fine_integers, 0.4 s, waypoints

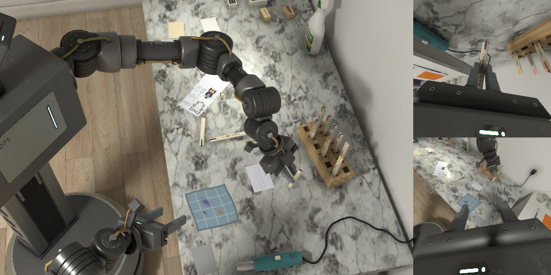R 534 49 1122, 13 84 -52, 93 8 37, 63. L 689 424 934, 56 9 -82, 3 99 13, 15. Camera 903 -331 2272, -31 45 -84, 82 58 1
53421,4947,112178,-14351,-19238,-11968,6286,68949,42368,93365,900,25443,1580,1497

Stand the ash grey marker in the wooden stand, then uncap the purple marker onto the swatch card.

55923,9385,108641,-14622,-20564,-11609,5190,67142,34918,93810,7037,23738,406,0
